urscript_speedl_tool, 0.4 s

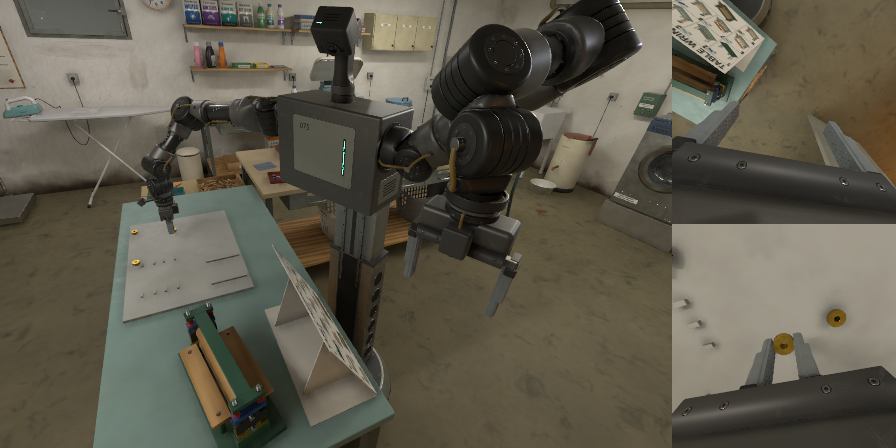R -664 773 1176, 0 100 0, -39 0 92, 25. L 176 311 354, 0 100 0, 79 0 -61, 110. Base. Camera 1668, 2 52 85, 100 -5 0

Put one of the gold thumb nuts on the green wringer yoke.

speedl(in_tool([-0.008, -0.266, -0.067, 0.01, 0.00, -1.25]), a=5) # right
rq_move(228) # right
speedl(in_tool([0.000, 0.000, 0.000, 0.00, 0.00, 0.00]), a=5) # left
rq_move(0) # left
set_base([0.000, 0.000, 0.000])
